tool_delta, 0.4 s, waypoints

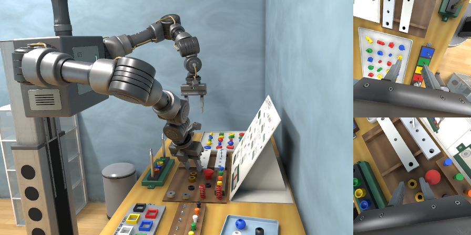R 36 460 1151, 25 86 44, 87 0 -49, 39. L 64 320 1481, 0 100 0, -98 0 18, 54. Base. Camera 502, -1 23 97, 100 6 0

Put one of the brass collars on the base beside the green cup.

R488497522499499501500 L500500500 B500500500
